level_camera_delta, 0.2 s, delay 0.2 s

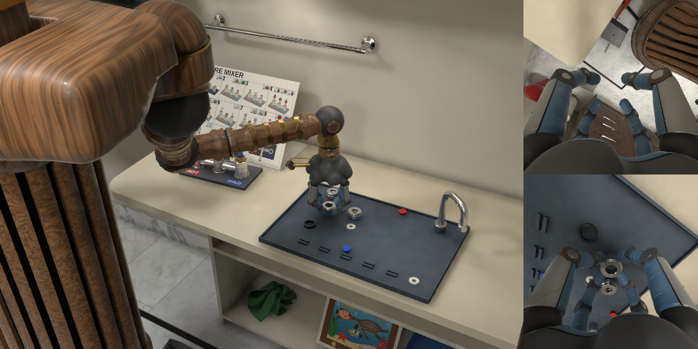R 132 1020 1392, 0 100 0, 76 0 65, 36, tips 0 -27 179, 28 0 179, 0 29 178, -28 0 179. L -534 791 1472, 0 100 0, 77 0 -63, 60, tips 0 40 179, 39 0 179, 0 -40 179, -40 0 179. Base. Camera 1067, -3 54 84, 100 6 0

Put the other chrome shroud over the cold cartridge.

R448474548500499500485t500510495i485500493m499486493r516499493 L500500500500500500499i500500500m500500500r500500500 B500500500
